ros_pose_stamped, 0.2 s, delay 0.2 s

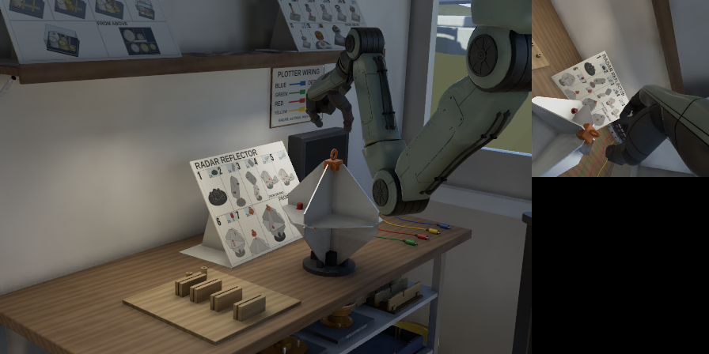R 157 -614 386, -37 -34 -86, 65 -76 3, 40, tips 19 15 148, 19 96 150, 8 53 89, -13 48 79. Base. Camera 745 990 651, -25 -94 -23, -97 25 2
pose: {position: {x: 0.1573, y: -0.6138, z: 0.3865}, orientation: {x: 0.908, y: 0.330, z: -0.240, w: 0.101}}
gripper: {position: 0.0402}
thumb: {thumb_x: 0.0190, thumb_y: 0.0152, thumb_z: 0.1483}
index: {index_x: 0.0192, index_y: 0.0961, index_z: 0.1498}
middle: {middle_x: 0.0082, middle_y: 0.0529, middle_z: 0.0892}
ring: {ring_x: -0.0133, ring_y: 0.0481, ring_z: 0.0793}
base: {forward: 0.0000, left: 0.0000, turn_left: 0.000}

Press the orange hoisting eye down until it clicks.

pose: {position: {x: 0.1575, y: -0.6141, z: 0.4257}, orientation: {x: 0.908, y: 0.330, z: -0.239, w: 0.102}}
gripper: {position: 0.0404}
thumb: {thumb_x: 0.0192, thumb_y: 0.0150, thumb_z: 0.1483}
index: {index_x: 0.0192, index_y: 0.0964, index_z: 0.1498}
ring: {ring_x: -0.0133, ring_y: 0.0489, ring_z: 0.0785}
